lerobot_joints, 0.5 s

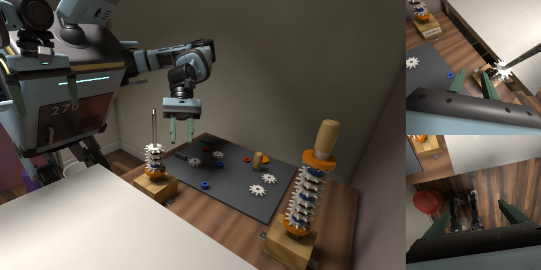R joints 147 45 -74 138 -54 98 -82, 291 -164 1007, 0 0 -100, 0 -100 0, 110. L joints 141 39 -107 115 -106 40 39, 556 43 923, 46 -54 -70, -76 -65 0, 36. Torso joints 312. Base. Camera 903 -399 1208, -48 76 -43, 83 56 7
{"right_j1.pos": 147.3, "right_j2.pos": 44.9, "right_j3.pos": -74.5, "right_j4.pos": 138.3, "right_j5.pos": -54.2, "right_j6.pos": 97.5, "right_j7.pos": -81.7, "right_grip.pos": 100, "left_j1.pos": 141.1, "left_j2.pos": 38.6, "left_j3.pos": -107.0, "left_j4.pos": 115.3, "left_j5.pos": -106.4, "left_j6.pos": 39.6, "left_j7.pos": 38.7, "left_grip.pos": 33, "t1.pos": 312.1, "forward.pos": 0.0, "left.pos": 0.0, "turn_left.pos": 0.0}

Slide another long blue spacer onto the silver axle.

{"right_j1.pos": 147.1, "right_j2.pos": 44.9, "right_j3.pos": -74.6, "right_j4.pos": 138.5, "right_j5.pos": -54.4, "right_j6.pos": 97.4, "right_j7.pos": -81.7, "right_grip.pos": 100, "left_j1.pos": 131.2, "left_j2.pos": 36.3, "left_j3.pos": -110.7, "left_j4.pos": 103.1, "left_j5.pos": -117.4, "left_j6.pos": 34.2, "left_j7.pos": 43.3, "left_grip.pos": 33, "t1.pos": 314.0, "forward.pos": 0.1, "left.pos": -0.1, "turn_left.pos": 0.0}
